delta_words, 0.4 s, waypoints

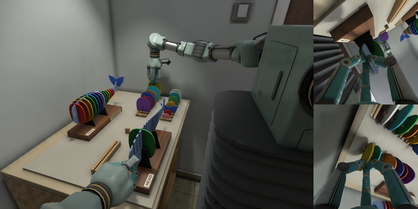R -10 334 1036, 0 100 0, -29 0 -96, 0, tips 0 -9 146, 5 5 145, -5 5 146. L -64 357 352, 28 36 89, -95 1 30, 0, tips 0 11 145, 5 -2 145, -5 -2 145. Base. Camera 472, 1 43 90, 100 -1 0

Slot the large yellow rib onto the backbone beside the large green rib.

R left 2 up 102 near 30 tipaway 0 open 22t500523486i476484480m525484477 L right 0 tipaway 0 open 25t500478486i473515475m527515475
